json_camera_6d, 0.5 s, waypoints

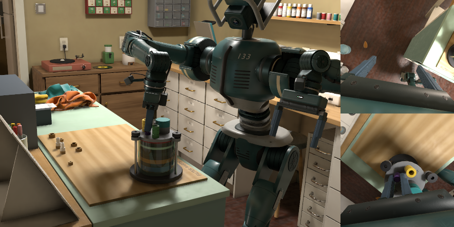R -69 40 1319, -15 95 29, 7 -28 96, 17. L 327 64 1110, -27 96 2, -69 -21 69, 110. Base. Camera 575, 2 -96 -27
{"right": {"position": [-0.069, 0.040, 1.319], "rotation": [-0.986, -0.167, 0.019, 0.066, -0.281, 0.958], "gripper": 0.017}, "left": {"position": [0.327, 0.064, 1.110], "rotation": [-0.669, -0.170, -0.724, -0.693, -0.211, 0.690], "gripper": 0.110}, "base": [0.000, 0.000, 0.000]}

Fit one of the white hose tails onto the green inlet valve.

{"right": {"position": [-0.069, 0.033, 1.317], "rotation": [-0.986, -0.167, 0.019, 0.066, -0.281, 0.957], "gripper": 0.032}, "left": {"position": [0.327, 0.064, 1.110], "rotation": [-0.669, -0.171, -0.724, -0.693, -0.211, 0.690], "gripper": 0.110}, "base": [0.000, 0.000, 0.000]}
